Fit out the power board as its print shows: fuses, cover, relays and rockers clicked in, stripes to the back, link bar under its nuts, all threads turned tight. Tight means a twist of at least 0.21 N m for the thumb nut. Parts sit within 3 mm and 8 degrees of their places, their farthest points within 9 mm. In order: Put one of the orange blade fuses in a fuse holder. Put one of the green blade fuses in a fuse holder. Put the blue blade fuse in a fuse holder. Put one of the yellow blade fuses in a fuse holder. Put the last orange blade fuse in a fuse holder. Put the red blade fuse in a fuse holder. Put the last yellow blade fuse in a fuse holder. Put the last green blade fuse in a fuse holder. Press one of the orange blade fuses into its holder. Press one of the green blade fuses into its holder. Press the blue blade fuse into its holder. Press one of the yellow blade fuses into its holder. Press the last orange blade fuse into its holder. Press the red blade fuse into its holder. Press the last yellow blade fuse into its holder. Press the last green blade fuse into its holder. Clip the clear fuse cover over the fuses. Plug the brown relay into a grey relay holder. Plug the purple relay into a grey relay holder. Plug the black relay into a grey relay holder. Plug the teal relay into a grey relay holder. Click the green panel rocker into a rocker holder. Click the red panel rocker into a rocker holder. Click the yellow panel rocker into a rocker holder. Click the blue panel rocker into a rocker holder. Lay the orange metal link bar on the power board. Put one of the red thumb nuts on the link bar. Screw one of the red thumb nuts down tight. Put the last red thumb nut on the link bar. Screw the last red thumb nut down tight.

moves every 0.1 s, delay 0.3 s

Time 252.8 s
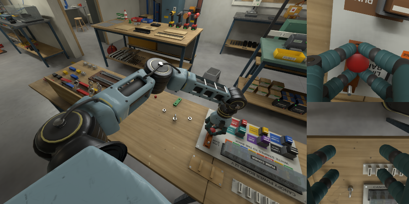C547 R620598205500600500414500551054t518465631i519535631m481535631r481465631e586547136 L576633326500600498590499456001t520507629i519491630m481492630r481508630e502556332 E546546

L499499499500571500500
L499499499500571499500
L499499499500571499500
L499499499500572500500e503499498
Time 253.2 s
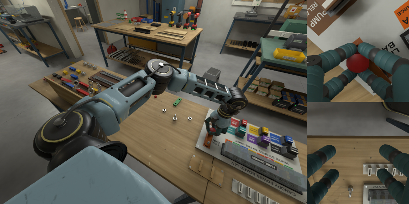C547 R620598205500600500414500551054t518465631i519535631m481535631r481465631e586547136 L576633326499600499511499401000t520507629i519491630m481492630r481508630e503557332 E546546

L499499499500572500500
L499499499500571500500
L499499499500567500500
L498499499500553500500
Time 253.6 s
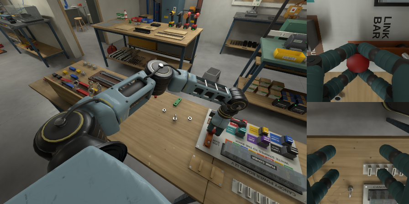C547 R620598205500600500414500551054t518465631i519535631m481535631r481465631e586547136 L576633326498600500438499421000t520507629i519491630m481492630r481508630e503557331 E546546

L498499499500536500500
L498499499500519500500
hold
hold
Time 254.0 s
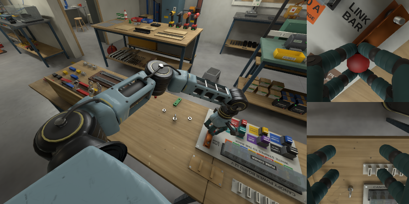C547 R620598205500600500414500551054t518465631i519535631m481535631r481465631e586547136 L576633326499600501401499485000t520507629i519491630m481493630r481508630e503558332 E546546

hold
L498498499500497500500i500509496m500509496r500489495
L498498499500491500500t499499500i500505498m500505498r500494497
L498499499500473500500t499506501i500496500m500496500r500504499
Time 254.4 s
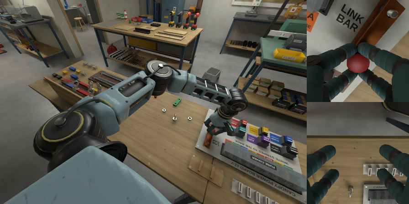C547 R620598205500600500414500551054t518465631i519535631m481535631r481465631e586547136 L576633326499600501400499496000t520507629i519491630m481493630r481508630e502558332 E546546

L498499499500454499500t499511501i500491501m500490501r500510500
L498499499500439499500t499510501i500490501m500489501r500511501
L499499499500432500500t500507501i500490501m500490501r500510501
L499499501499429500500t500502501i500496501m500495501r500505501e501497499
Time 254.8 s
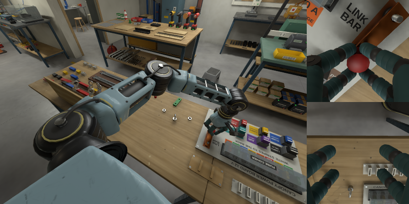C547 R620598205500600500414500551054t518465631i519535631m481535631r481465631e586547136 L576633326499600501405499469009t519513630i519488630m481489630r481511630e503558332 E546546

L499499501499429500500m500499500r500501500
L498499501500429500500i500501500
L498499500500429500500m500501500
L498499500500429500500
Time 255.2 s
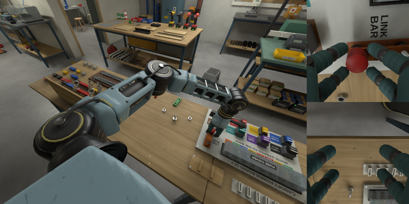C547 R620598205500600500414500551054t518465631i519535631m481535631r481465631e586547136 L576633326499600499461499408023t519519631i519480631m481480631r481520631e503557332 E546546

L499499500500429500500
L499499500500429500500
L498500500500429500500
L498500500500428500500e501495500
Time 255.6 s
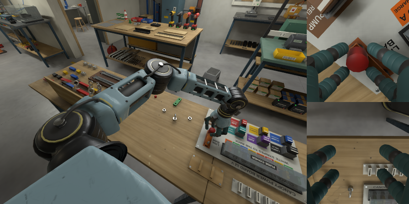C547 R620598205500600500414500551054t518465631i519535631m481535631r481465631e586547136 L576632326499600498537499407022t519519631i519481631m481481631r481520631e503556332 E546546

L498499500500428500500
L498499500500429500500
L499499500500429500500
L499500500500429500500
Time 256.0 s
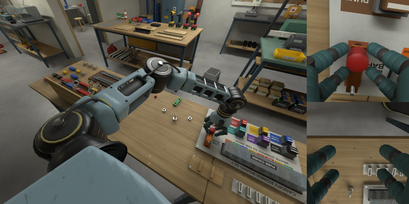C547 R620598205500600500414500551054t518465631i519535631m481535631r481465631e586547136 L576633326501600498595499470022t519519631i519481631m481481631r481519631e502555332 E546546

L499499500499429500500
L498499500499429500500
L498499500499428500500
L498499500500428501500e505493496
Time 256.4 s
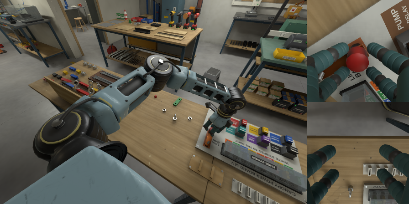C547 R620598205500600500414500551054t518465631i519535631m481535631r481465631e586547136 L576632326502600500584499555022t519519631i519481631m481481631r481519631e502554332 E546546

L499499500500429501500
L499499500500429500500
L499499500500429500500
L498499500500431500500
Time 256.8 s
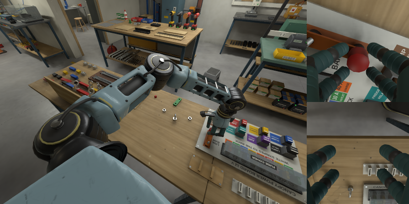C547 R620598205500600500414500551054t518465631i519535631m481535631r481465631e586547136 L576632326501600501510499599022t519519631i519481631m481481631r481519631e502553332 E546546

L498499500500436500500
L498500500500453500500
L499500500500472500500
L499500500500487500500
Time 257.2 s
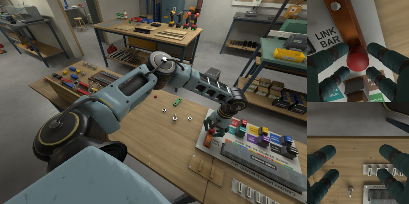C547 R620598205500600500414500551054t518465631i519535631m481535631r481465631e586547136 L576632326500600502431499572022t519519631i519481631m481481631r481519631e504551331 E546546

hold
L498499500
hold
hold
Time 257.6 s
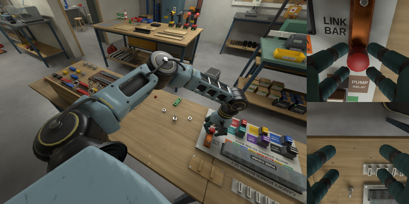C547 R620598205500600500414500551054t518465631i519535631m481535631r481465631e586547136 L576632326499600502410499543022t519519631i519481631m481481631r481519631e505550330 E546546

L499500500t500494500i500505500m500505500r500495500
L499501500
Lt500494500i500505500m500505500r500495500
Lt500496500i500505500m500505500r500495500
L498500500500501500500i500505500m500505500r500495500
L498499500500505500500t500496498i500504498m500505498r500496498
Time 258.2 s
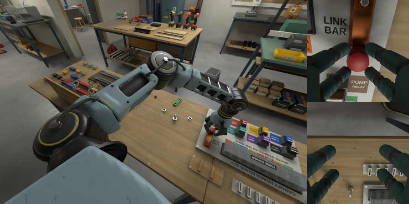C547 R620598205500600500414500551054t518465631i519535631m481535631r481465631e586547136 L576633326499600502410499544013t519514631i519485631m481485631r481516631e505550330 E546546

L498499500500521499500t500492496i500509496m500509496r500491496
L499499500500538499500t500493497i500507497m500507497r500493497
L499499500500555499500t500494498i500508497m500508497r500493497
L499499500500564500500t500494498i500509497r500493497
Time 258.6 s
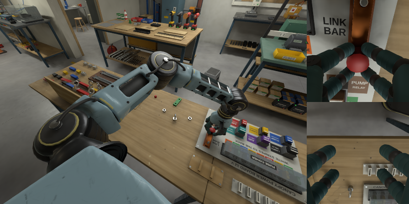C547 R620598205500600500414500551054t518465631i519535631m481535631r481465631e586547136 L576633326499600502411499545007t519511631i519488631m481489631r481512631e505550330 E546546

L498499500500570500500t499493498m500508497r500492497
L498499500500571500500i500511496m500509496r500491497
L498499500500571500500t499493497i500512495m500510495r500490496
L498499500500571499500t499494497i500510496m500508496r500492497e498502501
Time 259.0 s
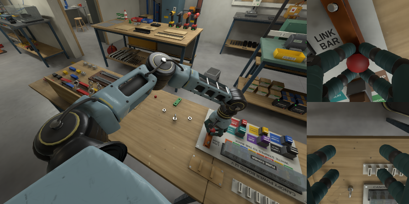C547 R620598205500600500414500551054t518465631i519535631m481535631r481465631e586547136 L576633326501600501461499592002t519508630i519489630m481491630r481509629e503552331 E546546

L498499500500572499500t499497498i500508497m500506497r500494498
L498499500500572499500t499498499i500506498m500504499r500496499
L499499500500571499500r500496499
L499499500500571499500t500495499i500507498m500506498r500495498
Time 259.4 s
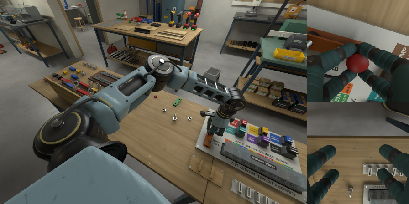C547 R620598205500600500414500551054t518465631i519535631m481535631r481465631e586547136 L576633326501600500536500593001t519507630i519490630m481492630r481508629e502553332 E546546

L499499500501571499500i500507497
L499499500501572499500t500496499i500506498m500505498r500496498
L499499501500572499500t499498499i500505498m500503499r500498499
L499499501500571500500i500503498m500501499r500499499
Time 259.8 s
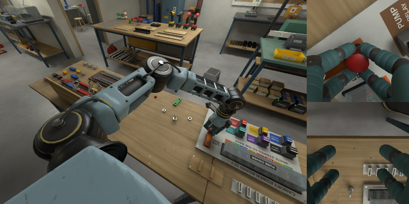C547 R620598205500600500414500551054t518465631i519535631m481535631r481465631e586547136 L576633326501600498595499531003t519508630i519490631m481491630r481509630e502555332 E546546

L499500501500571500500t499499499i500503499
L499499500500571499500i500502500m500500499r500499500
L499499500500572499500t499499500r500500501
L499499500500572499500t499498499i500504498m500502499r500498499e501500499
